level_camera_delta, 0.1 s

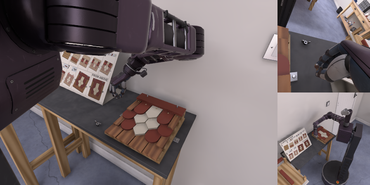R -70 375 611, 0 100 0, -95 0 -33, 6, tips 12 28 105, 21 46 106, 5 48 105, -9 36 47, -18 35 42. Base. Camera 475, 3 50 87, 100 -6 0

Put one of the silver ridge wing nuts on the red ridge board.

R534501517500520500494t502512497i498493497m500495498r500500500l500500500 B500500500
